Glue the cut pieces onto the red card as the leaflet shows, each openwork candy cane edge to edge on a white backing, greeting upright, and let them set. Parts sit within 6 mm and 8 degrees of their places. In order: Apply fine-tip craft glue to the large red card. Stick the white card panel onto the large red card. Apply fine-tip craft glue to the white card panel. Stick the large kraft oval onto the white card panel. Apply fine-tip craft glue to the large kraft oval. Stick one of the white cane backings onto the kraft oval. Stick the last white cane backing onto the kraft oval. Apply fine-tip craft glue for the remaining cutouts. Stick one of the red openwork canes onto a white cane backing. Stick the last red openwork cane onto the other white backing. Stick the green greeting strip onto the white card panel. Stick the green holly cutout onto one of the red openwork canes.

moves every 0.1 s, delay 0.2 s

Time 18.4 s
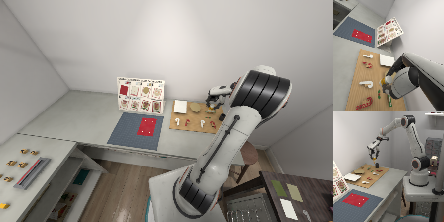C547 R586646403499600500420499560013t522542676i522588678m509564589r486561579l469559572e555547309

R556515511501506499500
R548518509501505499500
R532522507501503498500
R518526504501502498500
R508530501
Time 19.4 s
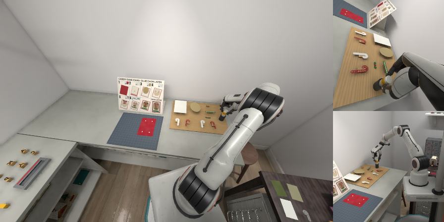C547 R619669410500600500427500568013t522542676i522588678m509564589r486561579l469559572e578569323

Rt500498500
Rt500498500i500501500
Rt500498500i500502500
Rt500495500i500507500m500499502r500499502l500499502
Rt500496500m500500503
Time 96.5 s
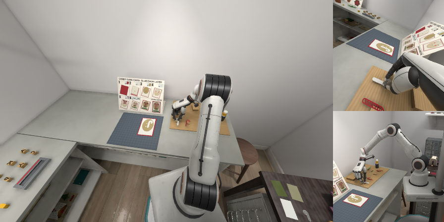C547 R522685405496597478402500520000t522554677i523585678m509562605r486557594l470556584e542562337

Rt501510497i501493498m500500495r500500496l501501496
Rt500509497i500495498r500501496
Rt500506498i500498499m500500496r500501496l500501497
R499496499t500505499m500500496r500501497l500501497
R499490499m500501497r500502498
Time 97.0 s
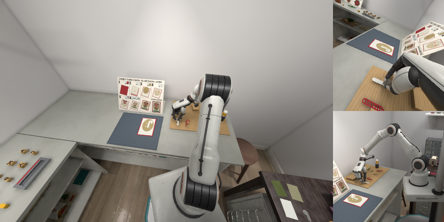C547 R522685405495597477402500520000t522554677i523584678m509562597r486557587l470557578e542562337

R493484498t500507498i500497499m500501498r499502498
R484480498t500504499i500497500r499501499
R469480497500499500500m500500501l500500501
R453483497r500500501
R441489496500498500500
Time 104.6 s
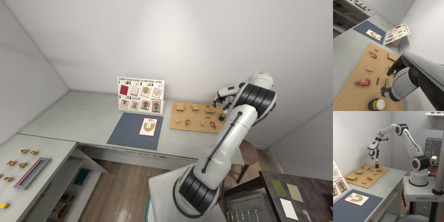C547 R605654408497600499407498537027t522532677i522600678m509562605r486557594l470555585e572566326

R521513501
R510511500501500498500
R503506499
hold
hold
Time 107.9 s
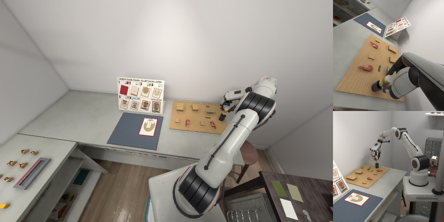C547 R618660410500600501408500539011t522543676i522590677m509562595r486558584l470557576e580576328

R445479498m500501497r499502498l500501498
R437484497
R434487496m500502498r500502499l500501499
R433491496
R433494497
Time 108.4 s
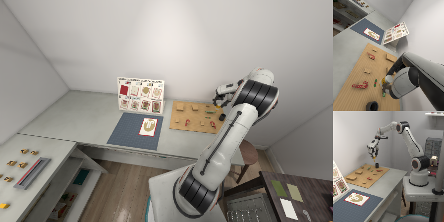C547 R599648409501600500408501539011t522543676i522590677m510562590r485560580l469559573e565559322

R433496497
R432497497
R433499497
R432500497
R432502497
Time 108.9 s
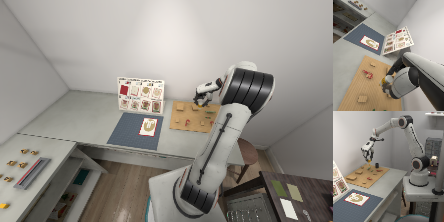C547 R559645408501600500408501539012t522543676i522590677m510564589r486561580l469560572e548546313

R434503497
R433504497
R433506497
R433508497
R434510497
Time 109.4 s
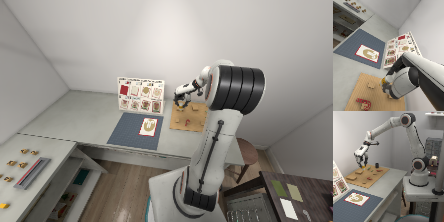C547 R527647406501600499408502539012t522543676i522590677m510564589r486561580l469560572e535541306

R434512497
R436515498
R439520498
R444524498
R457526498
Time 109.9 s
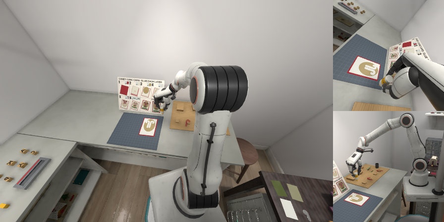C547 R487653405502600499408502539012t522543676i522590677m510564589r486561580l469560572e526541306

R471525499
R485520499
R494514499501501501500
R500507500
R501502501501500501500
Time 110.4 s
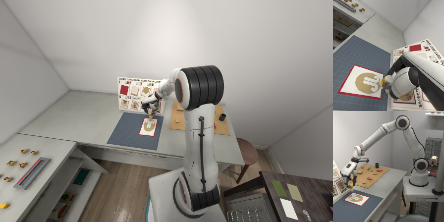C547 R467666404501600499408502539012t522543676i522590677m510564589r486561580l469560572e519545313

hold
hold
hold
hold
hold
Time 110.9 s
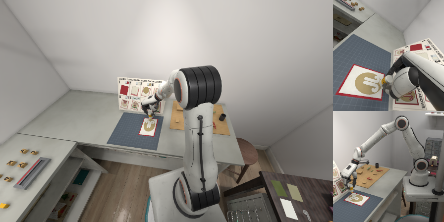C547 R466669404501600500408500539012t522543676i522590677m510564589r486561580l469560572e519545314

R502498499
hold
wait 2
R501500494
R501500486
R501501474
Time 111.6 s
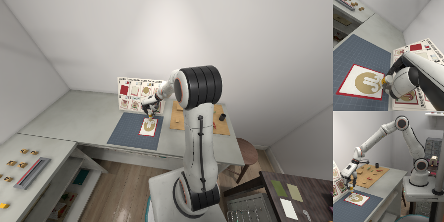C547 R466669404500600500408500539012t522543676i522590677m510564589r486561580l469560572e519545314

R502502465
R502502459
R502502457
R502502459
R502502464
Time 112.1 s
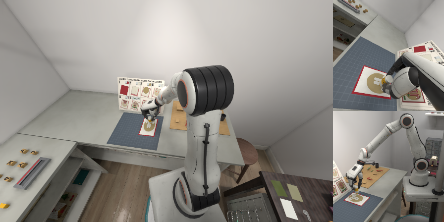C547 R467670390500600501408500539012t522543676i522590677m510564589r486561580l469560572e520540304

R501501475
R501502484
R501504493
R501506498
R500501500
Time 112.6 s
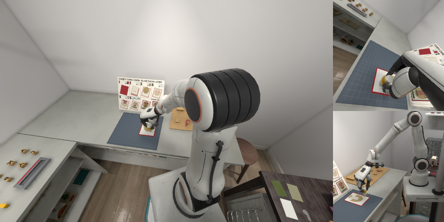C547 R467671374500600501408500539012t522543676i522590677m510564589r486561580l469560572e523537293

R498494500
R486493502
R476498503
R481504502
R494505500
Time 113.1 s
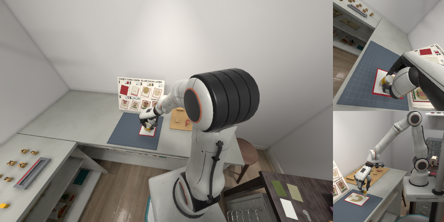C547 R465671374500600500408500539012t522543676i522590677m510564589r486561580l469560572e522537294

R501500500
R499494500
R486494502
R475498503
R481503502
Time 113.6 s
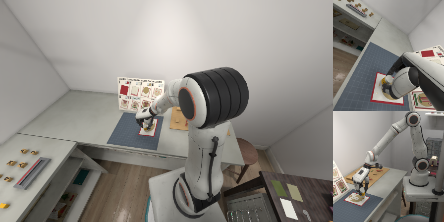C547 R460672374500600500408500539012t522543676i522590677m510564589r486561580l469560572e520538295

R494505500
R501500499
R503494502
R512493517
R520497529
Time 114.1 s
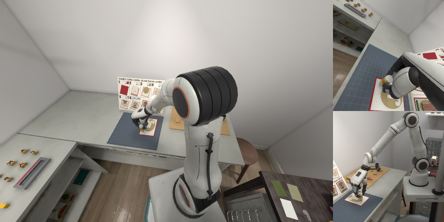C547 R453673375501600500408501539012t522543676i522590677m510564589r486561580l469560572e517539298

R516503522
R507505508
R501500500
R502494499
R512494497
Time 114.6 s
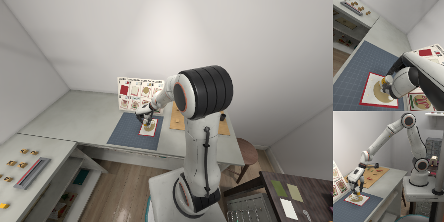C547 R458672384500600500408500539012t522543676i522590677m510564589r486561580l469560572e518540303

R521498496
R516503497
R506505499
R501501499
R501495500
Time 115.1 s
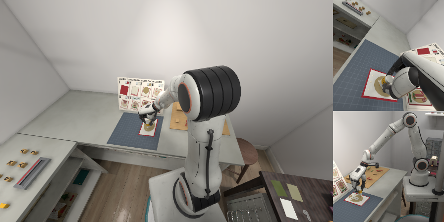C547 R464671384500600501408500539012t522543676i522590677m510564589r486561580l469560572e520539301

R501494500
hold
hold
R499498512
R499498523
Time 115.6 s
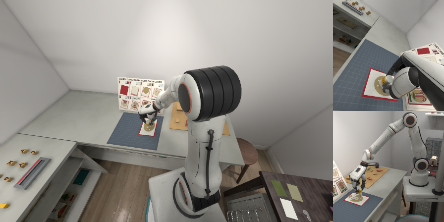C547 R464671383500600500408500539012t522543676i522590677m510564589r486561580l469560572e520539301

R500502518
R500505506
R500500500
R499494499
R493494499
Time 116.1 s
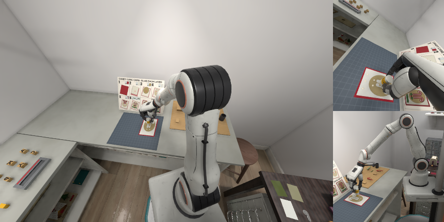C547 R464672390501600499408501539012t522543676i522590677m510564589r486561580l469560572e519541306

R486498500
R489503500
R497505500
R501500499
R502494501
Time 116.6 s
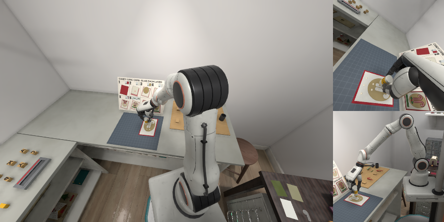C547 R460671390501600500408501539012t522543676i522590677m510564589r486561580l469560572e518542306

R503493513
R504497523
R503503517
R502506506
R501500499
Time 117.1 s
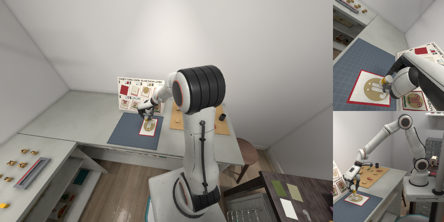C547 R460670394500600500408500539012t522543676i522590677m510564589r486561580l469560572e517543310

R500494501
R496493513
R492498524
R494504518
R498506506
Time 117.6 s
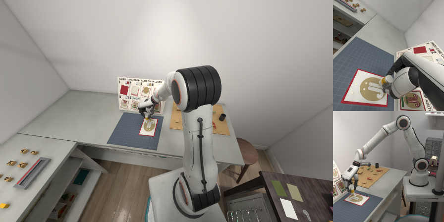C547 R460670398500600500408500539012t522543676i522590677m510564589r486561580l469560572e517544313

R501499499
R503493496
R514493485
R524498474
R519503480
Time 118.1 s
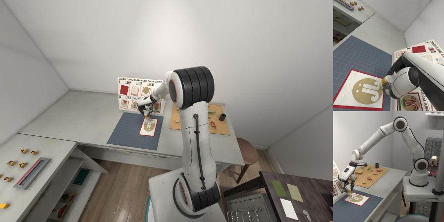C547 R458671404500600500408500539012t522543676i522590677m510564589r486561580l469560572e516546316

R508506492
R501502499
R501495501
R509493511
R517497520
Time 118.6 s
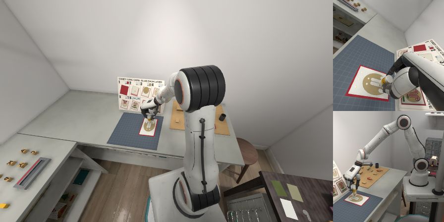C547 R465672397500600501408500539012t522543676i522590677m510564589r486561580l469560572e519543311

R513503515
R505505505
R501499499
R501490499
hold
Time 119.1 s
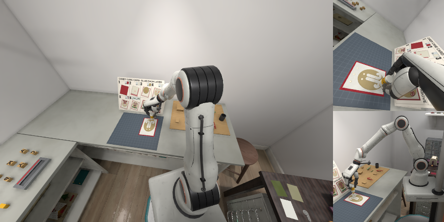C547 R469672403500600500408500539012t522543676i522590677m510564589r486561580l469560572e520545315

R500496500
hold
hold
R502493500
R505486502
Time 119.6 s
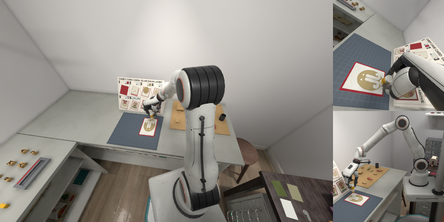C547 R469669403500600500408500539012t522543676i522590677m510564589r486561580l469560572e520544313

R516477502
R528473500
R543471501
R555474501
R562478502
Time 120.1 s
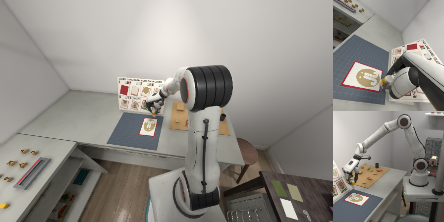C547 R476661404500600501408500539012t522543676i522590677m510564589r486561580l469560572e523542309

R565482502
R565486502
R565489502
R567492501t500508498
R568492502
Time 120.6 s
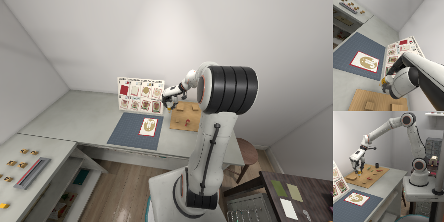C547 R508649406499600501408499539012t522543676i522590677m510564589r486561580l469560572e532540304

R567494502
R567496502
R567497502
R567498502
R566500502
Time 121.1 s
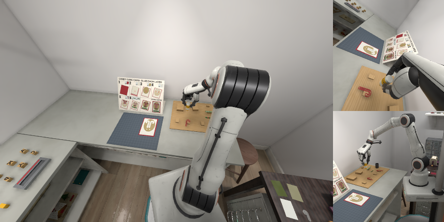C547 R544646407500600501408499539012t521544676i522590677m510564589r486561580l469560572e542543309

R566502501
R566503501
R567505502
R566508502
R565511502
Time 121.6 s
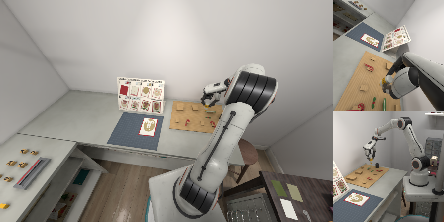C547 R576646408500600500408500539012t521544676i522590677m510564589r486561580l469560572e558552318

R559514501500500499500
R551518501
R538523500
R522527500
R509531500
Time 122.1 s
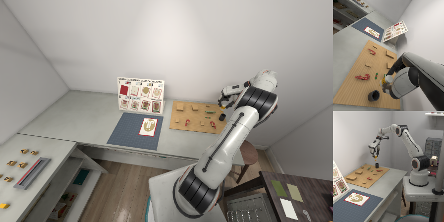C547 R612652410499600500408499539012t521544676i522590677m510564589r486561580l469560572e577571326

R502532500
R499525499
R499516499t501506499i501494499
Rt500502500i500498500
Rt500499500i500501500
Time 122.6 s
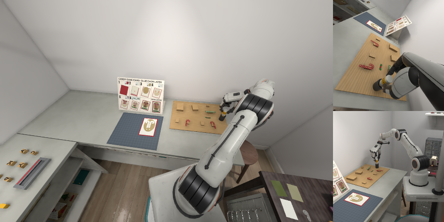C547 R618668410500600499408500539012t521544676i522590677m510564589r486561580l469560572e582580329

Rt500499500i500501500
Rt500498500i500502500
Rt500498500i500502500
Rt500497500i500503500
Ri500501500
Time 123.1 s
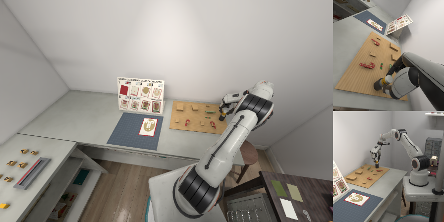C547 R619670410500600500408500539015t521542676i522592678m510564589r486561580l469560572e582580329

hold
R498499499t501498500i500501500m500498507r500499502l501497504
Rt501498500i500502500m499499508r500497509l501496506
Rt500498500m499501510r500498506l500499506
Rt500498500i500502500m500500508r500499504l501499503
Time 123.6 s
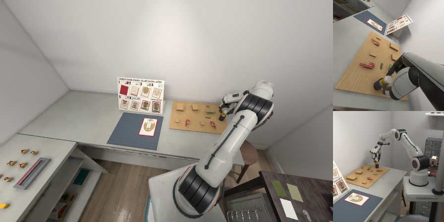C547 R618670410500600500408500539019t521539676i522594678m510563590r486560580l469559573e581580329

Rm500499507r500500503l501500502
Ri499500500m500499505l501500502
R499496499t500496500i499503500r500500503l500500502
R499491499m500500502r500500503l500500502
R499483499r500500503l500500502
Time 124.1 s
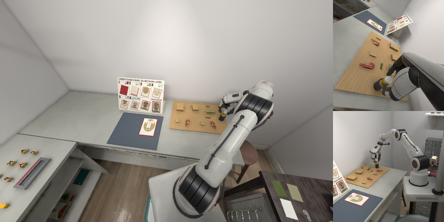C547 R618670410500600500408500539022t521536676i522597678m509562603r486558589l469556580e581580329

R498476499r500500503l501500502
R491474498499499500500t500506500i500495500r500499502l501499503
R480479497498498501500t500511500i500490500
R465486496497498502500t500511500i500489500
R450492495496497502500t500506500i500493500
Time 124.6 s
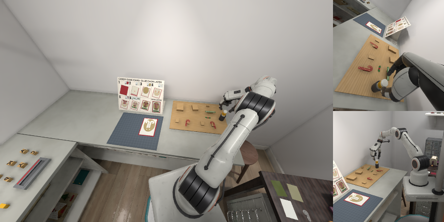C547 R618662410501600500408501539027t521533676i521600678m509562605r486558593l469556583e579576328

R443498495495496502500i500497499m500500499r500500499l500500499
R439503494495495502500t500499500i500499500m499500500r499500500l501500500
R438508494495495502500t500502500i500497500r500500501
R438512494494496503500t500503501i500498501m500500501r500500501
R439516494494496503500t501500500i499500500
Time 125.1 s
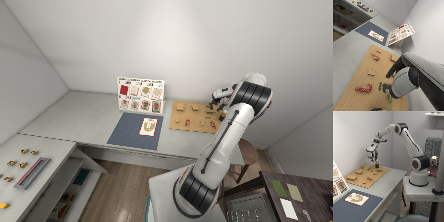C547 R591658407498600493405501533010t521544676i522588677m509562605r486557593l470555584e567563326

R440519494495496503500t500504499i500496499m500500499r500500498l500501499
R444522494496496502500t500502500i500499500m500501500r500500499l500501500
R449526495496497502500
R458529496497498502500m500500501r500500501l500500501
R471528497498498502500
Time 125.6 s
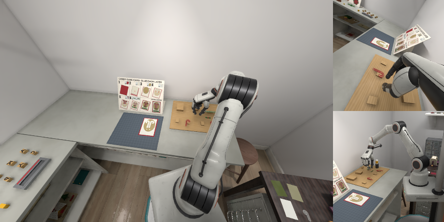C547 R559667404496598482403501525005t522547676i522585678m509562605r486557593l470556584e555559328

R484523497
R493517498
R498509499
hold
R500500499
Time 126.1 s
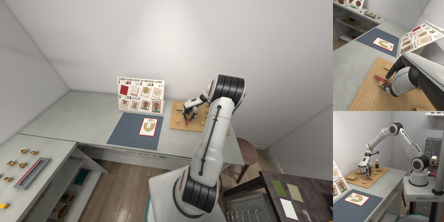C547 R545680402496597478402501522005t522547677i522586678m509562606r486557594l470556585e551562334

R500499499500500500500
R500499499
hold
R500501498t500497500i500502500
R500505498
R500507498t500498500
